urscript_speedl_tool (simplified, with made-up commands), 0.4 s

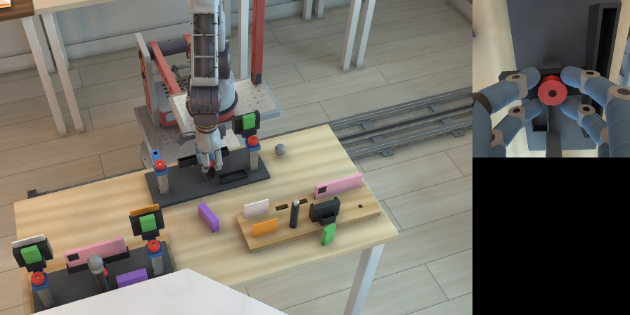R -82 1225 1093, 0 100 1, -33 -1 94, 19, tips 18 -18 147, 18 17 147, -18 17 147, -18 -17 147. Base. Camera 1311, 0 74 67, 100 0 0

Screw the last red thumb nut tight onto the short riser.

speedl(in_tool([0.000, 0.000, 0.000, 0.00, 0.00, -2.15]), a=5)
rq_move(219)
set_thumb([0.001, 0.003, 0.000])
set_index([0.000, -0.002, 0.000])
set_middle([0.000, -0.003, 0.000])
set_ring([0.000, 0.003, -0.001])
set_base([0.000, 0.000, 0.000])
